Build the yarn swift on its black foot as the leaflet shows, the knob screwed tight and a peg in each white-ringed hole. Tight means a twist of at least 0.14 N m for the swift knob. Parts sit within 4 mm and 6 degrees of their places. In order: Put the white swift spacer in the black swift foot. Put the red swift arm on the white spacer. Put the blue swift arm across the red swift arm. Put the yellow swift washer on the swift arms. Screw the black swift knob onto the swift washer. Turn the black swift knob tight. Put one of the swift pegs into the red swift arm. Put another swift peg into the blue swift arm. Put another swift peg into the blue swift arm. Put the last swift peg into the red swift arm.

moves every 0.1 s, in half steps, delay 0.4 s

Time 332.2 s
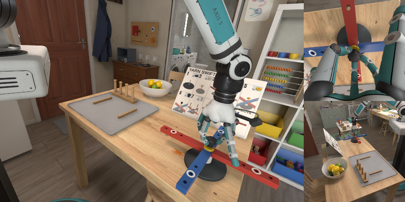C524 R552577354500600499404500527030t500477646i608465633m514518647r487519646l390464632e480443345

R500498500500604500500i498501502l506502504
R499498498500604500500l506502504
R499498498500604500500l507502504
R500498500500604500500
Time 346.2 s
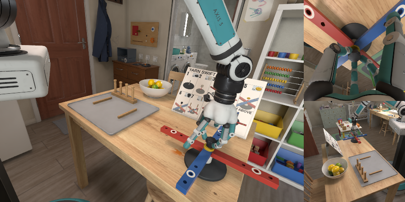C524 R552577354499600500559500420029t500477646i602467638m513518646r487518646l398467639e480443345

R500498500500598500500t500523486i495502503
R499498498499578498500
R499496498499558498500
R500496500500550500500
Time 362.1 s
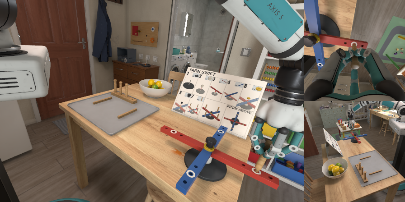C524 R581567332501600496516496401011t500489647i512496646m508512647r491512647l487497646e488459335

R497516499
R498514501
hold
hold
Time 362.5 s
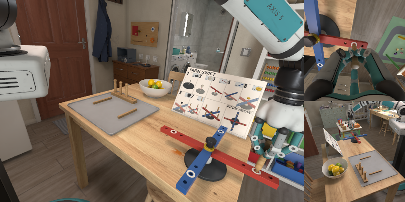C524 R581568332501600496516496401011t500489647i512496646m508512647r491512647l487497646e488460335

hold
R497498499t500508496i489504493m492490493r509489492l510504494
Rt500501500i499500500m500499500r500499500l501500500
Rt500499500i501500500m500501500r500501500l499500500
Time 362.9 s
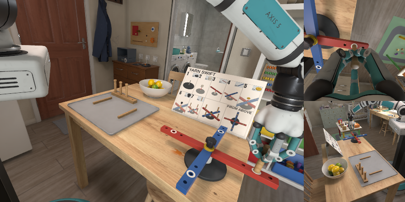C524 R581570332501600496516496401011t500489647i512496646m508512647r491512647l487497646e489462335

hold
Rt500499499i500500499m500500499r500500499l500500499
Ri501500499m500500499l499500499
Rt500495499i504499499m503503499r497503499l496499499
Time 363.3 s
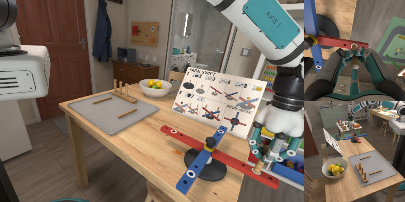C524 R581570332501600496516496401015t500487648i514496647m510514648r490514648l485496647e489462335

Rt500489499i509497500m505507499r495506499l491497500
Rt500489500i509497501m506508500r494507500l491496501
Rt500494500i506498501m503504500r497504500l494497501
Rl499499500
hold
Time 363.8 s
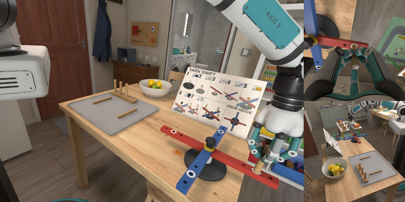C524 R581570332501600496516496401023t500481646i517495646m512516646r488516646l482495646e489462335

R498482501r501499500
R496456502m500499500
R490434507
R482420518
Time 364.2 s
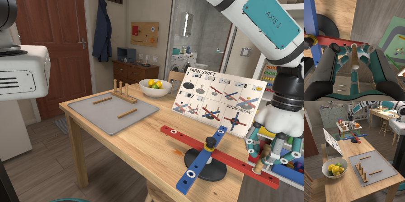C524 R581570332501600496516496401034t500475647i523493647m515521646r485520647l477492646e489462335

R466432540
R446466566
R436492582
R432500586
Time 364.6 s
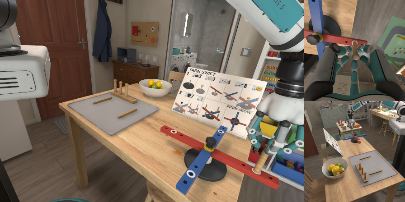C524 R579558334502600496516496401033t500475647i523493647m515520646r486519647l477493646e485452336

R432502586
R431502584
R431502584
R431500584503500501500
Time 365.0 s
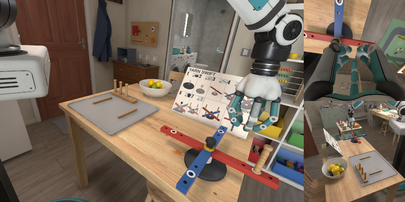C524 R566554351502600496516496401033t500475646i523493647m515520646r486519647l477493646e478439343

R433500585
R432502583
R432502583
R432502583
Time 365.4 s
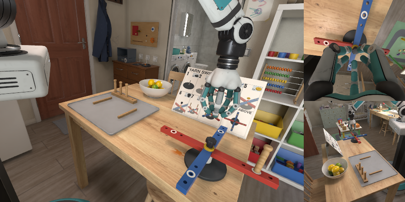C524 R553555367502600496516496401033t500475646i523493647m515520646r486519647l477493646e472433350

R432502583
R432502583
R432502583503500501500
R432502583
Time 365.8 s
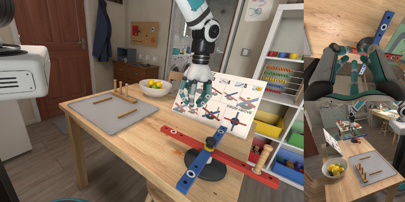C524 R536555389502600496516496401033t500475646i523493647m515520646r486519647l477493646e463427360

R432502583
R432502583
R432502583
R434502583503500501500
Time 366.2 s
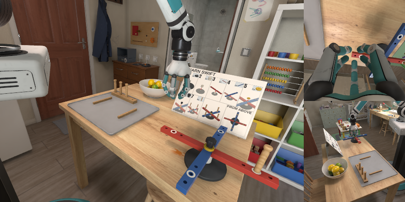C524 R521556408502600497516497401033t500475646i523493647m515520646r486519647l477493646e457425369

R434500583
R433500581
R432502582
R432502583
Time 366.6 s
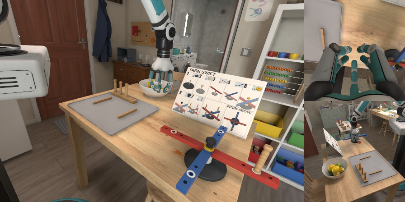C524 R506557427502600497516497401033t500475646i523493647m515520646r486519647l477493646e450425378

R434502583503500501500
R433502581
R434500583
R432500583501500502500
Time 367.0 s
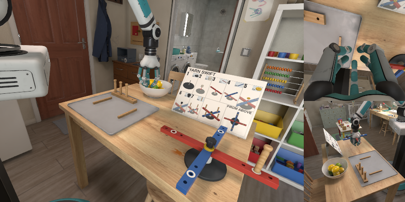C524 R491558446502600498516497401033t500475646i523493647m515520646r486519647l477493646e444427387

R432502582
R433502581503500501500
R435506580
R438512576
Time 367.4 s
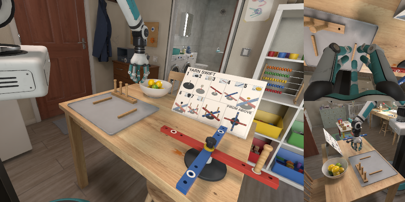C524 R478559462501600498516498401033t500475646i523493647m515520646r486519647l477493646e439431393

R452520560
R472526532
R488522513503500501500
hold
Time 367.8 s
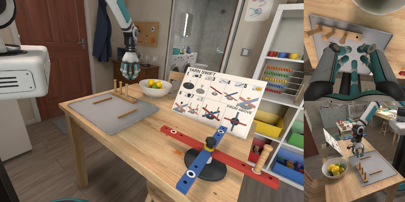C524 R462561483501600499516498401033t500475646i523493647m515520646r486519647l477493646e431440405

hold
hold
hold
hold
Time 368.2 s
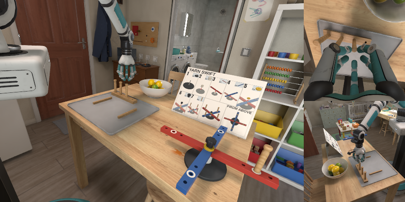C524 R458565488501600499516499401033t500475646i523493647m515520646r486519647l477493646e430445409

hold
R499498494
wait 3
R501518497
R501542497
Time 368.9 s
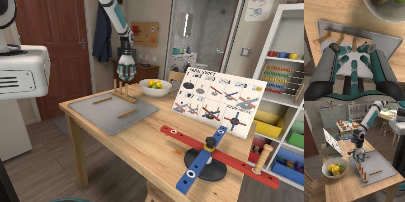C524 R458565488501600499516499401033t500475646i523493647m515520646r486519647l477493646e430444408

R501560497501500502500
R499562498
R498550496
R498532496
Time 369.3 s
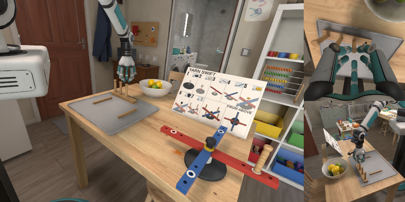C524 R458570488500600499516499401033t500475646i523493647m515520646r486519647l477493646e430447410

R498514496
hold
hold
Rt500502500i498500500m499499500r501499500l501500500
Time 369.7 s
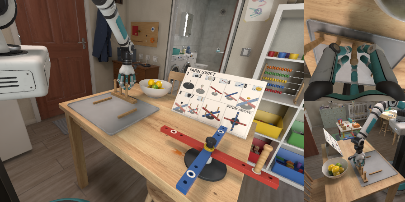C524 R458581488500600499516499401033t500475646i523493647m515520646r486519647l477493646e432453412

Rt500505500i495501500m497497500r503496500l504501500
Rm497497500
Rt500505500i495502500m497496500r503496500l504501500
Rt500505500i495502500m497496500r503496500l504501500
Rt500505500i495502500m497496500r503496500l504501500
Rt500505500i494502500m497496500r503496500l504502500
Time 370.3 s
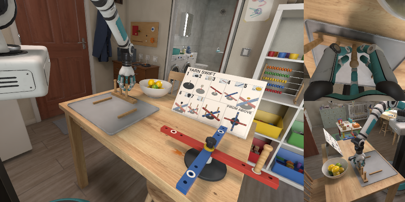C524 R458582488500600500516500401028t500479647i521493647m513518646r487517647l479493646e432455413

Rt500505500i494502500m497496500r503495500l504502500
Rt500500499i499500499m497496500r501499499l505502500
Rm500499500l505501500
Rt500506498i491503496m496495497r505493496l505502497
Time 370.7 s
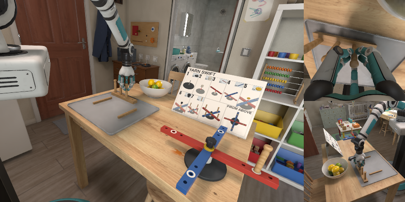C524 R458582488500600500516500401018t500484647i516495647m510515647r490514647l483494646e432455413

Rt500513495i483506491m491488491r510486492l513504492
Rt500517491i476508485m486482485r514481486l520507486
Rt500517490i475508483m486480484r515480484l521506485
Ri476507484r515480484
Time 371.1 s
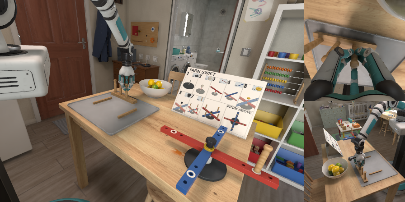C524 R458582488500600500516500401015t500485646i515495647m509512648r491513647l486495648e432455413

Rm487481485
hold
hold
R499482498
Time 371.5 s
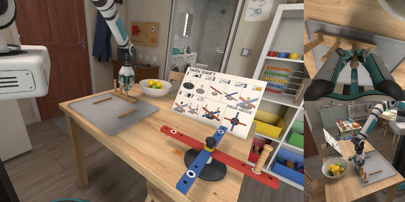C524 R458582488500600500516500401011t500487647i512496647m508512647r492511647l487496646e432455413

R501462497
R502434495
R505420484
R519432453
R532458421
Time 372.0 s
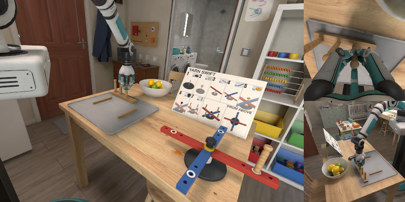C524 R458578488500600500516500401011t500487647i512496647m508512647r492511647l487496646e431452412

R540478406
R541488403
R540492401
R542492401
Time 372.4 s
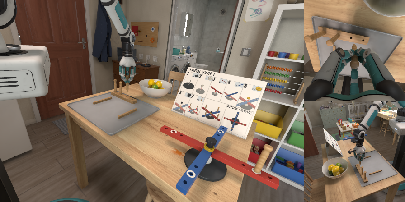C524 R462565478500600500516500401011t500487647i512496647m508512647r492511647l487496646e432439404

R542492401
R540492401
R540492401
R542492401
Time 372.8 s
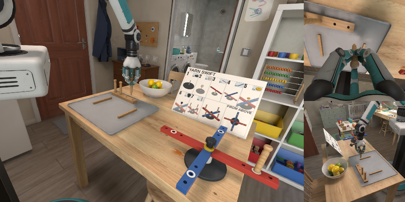C524 R471564460500600500516500401011t500487647i512496647m508512647r492511647l487496646e435431396

R542492402
R540492401
R540494401
R542492401
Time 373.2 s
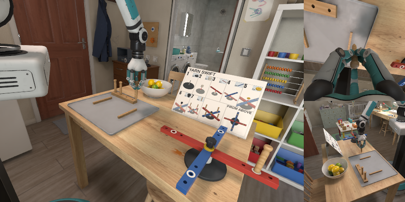C524 R481562435500600500516500401011t500487647i512496647m508512647r492511647l487496646e441422382

R542492402
R540492401m488480484
R540494401
R542492401
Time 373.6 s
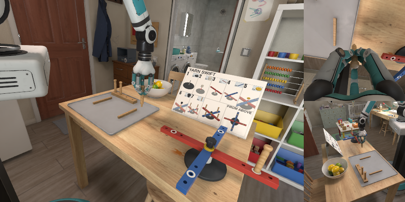C524 R491561414500600500516500401011t500487647i512496647m508512647r492511647l487496646e444418372

R540492401
R541492403
R542494402
R542494401
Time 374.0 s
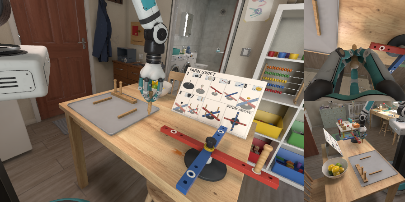C524 R500560392499600500516500401011t500487647i512496647m508511646r492511647l487496646e448415361

R540494401
R541492403
R541492403
R540494401
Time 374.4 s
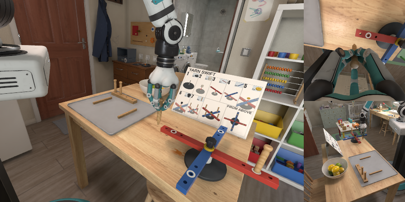C524 R509558371499600500516501401011t500487647i512496647m508511646r492511647l487496646e451414351

R541494403
R541494403
R538500407i477508485m487481485r514481485l521506485
R534508416
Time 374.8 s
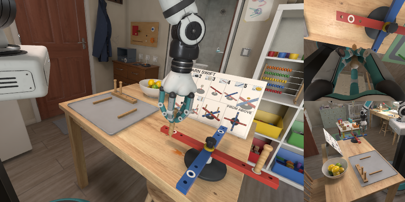C524 R519557350500600500516501401011t500487647i512496647m508511646r492511647l487496646e455416341

R523518444
R511524472
R503516492
hold
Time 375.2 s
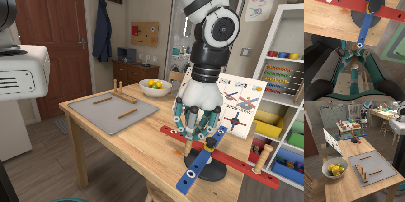C524 R528558329499600500516501401011t500487647i512496647m508511646r492511647l487496646e460419332

hold
hold
hold
hold
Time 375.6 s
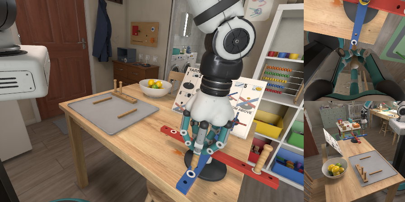C524 R529561326500600500516500401011t500487647i512496647m508511646r492511647l487496646e463422331

R498498501
R497500504
hold
R497498499
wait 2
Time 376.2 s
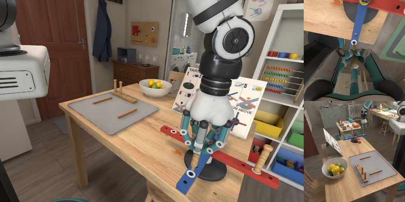C524 R529561326500600500516500401011t500487647i512496647m508511646r492511647l487496646e463422331

R498508501
R498516501
R500516500
R500514500
R497514499
R497510499
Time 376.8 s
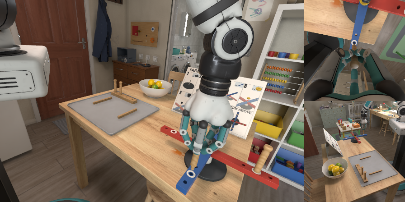C524 R529563326499600500516500401011t500487647i512496647m508511646r492511647l487496646e464423331

R497504499
hold
hold
hold
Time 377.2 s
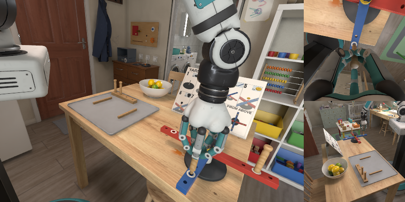C524 R529566326500600500516500401011t500487647i512496647m508511646r492511647l487496646e466424331

R498506501
R498512501
R500514500
R499512498
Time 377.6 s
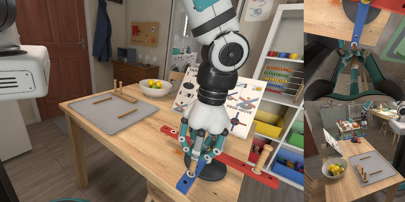C524 R529567326500600500516500401011t500487647i512496647m508511646r492511647l487496646e466424331

R497506499
hold
hold
Rt500508495i488504493m493490493r507490494l511503493
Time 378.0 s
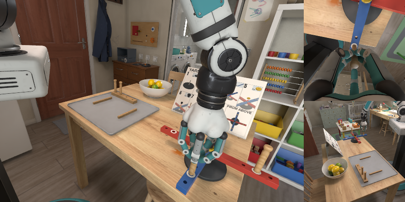C524 R529570326500600500516500401011t500487647i512496647m508511646r492511647l487496646e468426331

Rt500501500i499500500m500499500r500499500l501500500
Rt500499500i501500500m500501500r500501500l499500500
hold
Rt500500499i500500499m500500499r500500499l500500499
Rt500499499i501500499m501500499r500500499l499500499
Rt500495499i504498499m503503499r497504499l496498499
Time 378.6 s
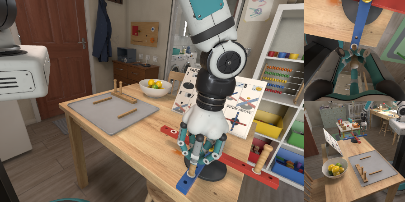C524 R529570326500600500516500401014t500486647i514496648m509512647r491512648l486496647e468426331

Rt500491499i509497499m506507499r495507499l492497500
Rt500491500i509497499m505507500l492497500
Rt500495500i506498500m503504501l495498501
hold
hold
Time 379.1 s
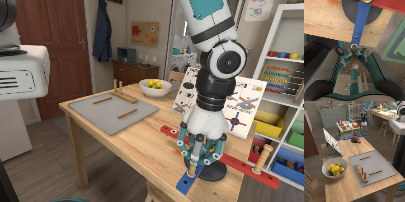C524 R529570326500600500516500401020t500482646i516495647m511515646r489515647l483495646e468426331

R497486499
R497460499
R496436506
R490422516
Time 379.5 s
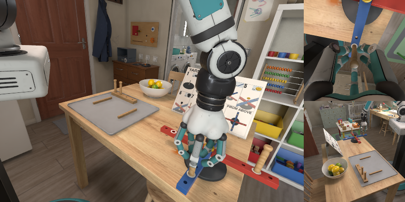C524 R529570326500600500516500401033t500476646i523493646m515520647r486520646l477492647e468426331

R478434540
R465466572500500500500
R456492590
R454500595
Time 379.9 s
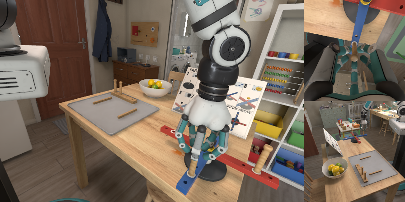C524 R529560327500600500516500401033t500476646i524493646m515520647r486520646l477492647e460419332

R453502593
R452502591
R453502593
R453502593
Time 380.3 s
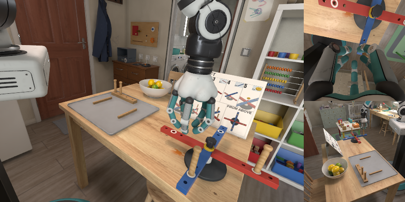C524 R521554343500600499516499401033t500476646i524493646m515520647r486520646l477492647e453414340

R455502592
R455502592
R455502592
R452502591
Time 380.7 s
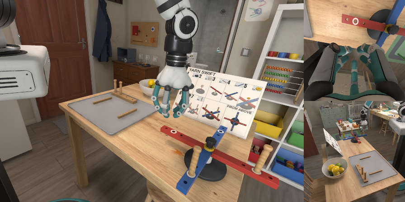C524 R512554362500600499516499401033t500476646i524493646m515520647r486520646l477492647e450413347

R452502591
R454502591
R455502592
R455502592
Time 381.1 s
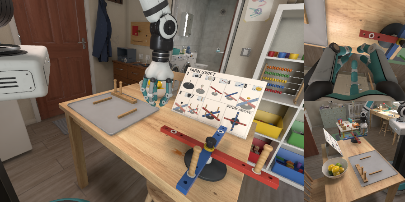C524 R502555383500600499516499401033t500476646i524493646m515520647r486520646l477492647e446412356

R454502591
R454500591
R454500591
R456500590
